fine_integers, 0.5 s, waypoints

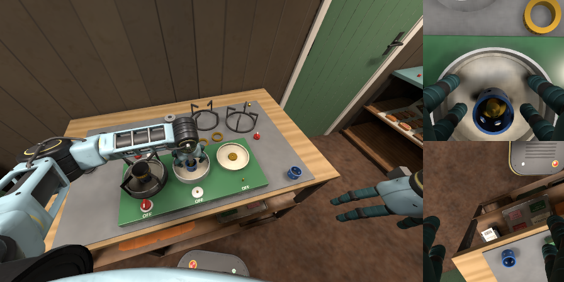R 274 -349 219, -1 0 -100, 0 100 0, 112, tips 19 -66 131, 19 66 131, -19 66 131, -19 -66 131. L 461 133 83, 24 10 -97, 38 -93 0, 72, tips 19 44 131, 19 -44 131, -19 -39 131, -19 39 131. Base. Camera 129 8 611, 63 7 -77, 11 -99 0
27401,-34873,21925,-7,-31354,-19,11170,1857,-6587,13115,1857,6574,13119,-1857,6574,13119,-1857,-6572,13120,46054,13267,8257,-30099,-5906,-3998,7221,1872,4430,13102,1857,-4411,13108,-1857,-3890,13137,-1857,3938,13137,0,0,0

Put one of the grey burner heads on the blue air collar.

27410,-34884,21919,-6,-31351,-27,11170,1857,-6583,13116,1857,6567,13122,-1857,6567,13122,-1857,-6567,13122,46034,13383,10007,-30094,-5906,-3993,7260,1870,4447,13095,1857,-4443,13092,-1857,-4417,13120,-1857,4420,13121,2,-2,-2
